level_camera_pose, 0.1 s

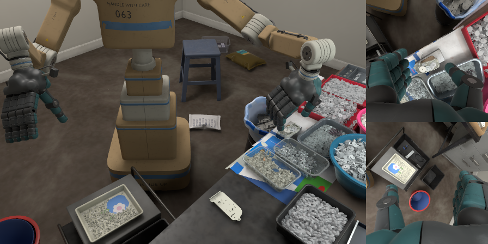R -449 583 707, 23 88 -43, -25 -37 -89, 156, tips 0 -96 181, 43 93 184, 14 93 184, -14 93 184, -43 93 184. L 394 642 833, -3 99 14, 97 -1 25, 97, tips 0 63 181, 43 -60 184, 14 -60 184, -14 -60 184, -43 -60 184. Camera 1457, 0 63 78, 100 0 0
R388646427523588457475463411156t500500500i500500500m500500500r500500500l500500500 L599660458497599514597499525097t500500500i500500500m500500500r500500500l500500500

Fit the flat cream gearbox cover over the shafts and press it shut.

L599660458497599514597499525098t500501500
